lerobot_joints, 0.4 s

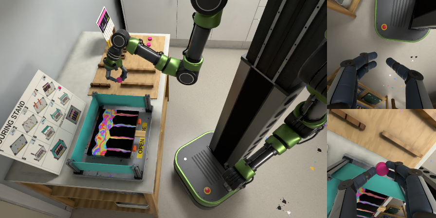R joints 46 1 117 24 -90 143, 392 -487 956, -5 0 -100, -100 4 5, 19, tips 0 -19 143, 12 17 146, -12 17 146. L joints 1 -31 94 -1 -100 -1, 147 223 673, 5 0 -100, -100 0 -5, 20, tips 0 19 145, 12 -18 146, -12 -18 146. Torso joints 687. Base. Camera 564 298 1748, -28 -50 -82, -86 52 -2
{"right_j1.pos": 46.1, "right_j2.pos": 1.1, "right_j3.pos": 117.2, "right_j4.pos": 24.3, "right_j5.pos": -89.6, "right_j6.pos": 142.6, "right_grip.pos": 15, "right_thumb_x.pos": 0.0, "right_thumb_y.pos": -18.9, "right_thumb_z.pos": 143.4, "right_index_x.pos": 11.5, "right_index_y.pos": 17.2, "right_index_z.pos": 146.0, "right_middle_x.pos": -11.5, "right_middle_y.pos": 17.4, "right_middle_z.pos": 145.9, "left_j1.pos": 1.1, "left_j2.pos": -31.0, "left_j3.pos": 94.0, "left_j4.pos": -0.7, "left_j5.pos": -100.3, "left_j6.pos": -1.0, "left_grip.pos": 16, "left_thumb_x.pos": 0.0, "left_thumb_y.pos": 19.1, "left_thumb_z.pos": 145.3, "left_index_x.pos": 11.5, "left_index_y.pos": -17.8, "left_index_z.pos": 146.5, "left_middle_x.pos": -11.5, "left_middle_y.pos": -17.8, "left_middle_z.pos": 146.5, "t1.pos": 686.7, "forward.pos": 0.0, "left.pos": 0.0, "turn_left.pos": 0.0}

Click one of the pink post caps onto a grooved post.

{"right_j1.pos": 29.9, "right_j2.pos": 6.2, "right_j3.pos": 113.7, "right_j4.pos": 19.9, "right_j5.pos": -87.8, "right_j6.pos": 151.4, "right_grip.pos": 4, "right_thumb_x.pos": 0.0, "right_thumb_y.pos": 10.9, "right_thumb_z.pos": 127.8, "right_index_x.pos": 11.5, "right_index_y.pos": -7.3, "right_index_z.pos": 135.1, "right_middle_x.pos": -11.5, "right_middle_y.pos": -7.1, "right_middle_z.pos": 135.0, "left_j1.pos": 1.1, "left_j2.pos": -31.0, "left_j3.pos": 94.0, "left_j4.pos": -0.7, "left_j5.pos": -100.3, "left_j6.pos": -1.0, "left_grip.pos": 16, "left_thumb_x.pos": 0.0, "left_thumb_y.pos": 19.6, "left_thumb_z.pos": 146.1, "left_index_x.pos": 11.5, "left_index_y.pos": -17.6, "left_index_z.pos": 147.0, "left_middle_x.pos": -11.5, "left_middle_y.pos": -17.6, "left_middle_z.pos": 147.0, "t1.pos": 686.7, "forward.pos": 0.1, "left.pos": 0.0, "turn_left.pos": 0.0}
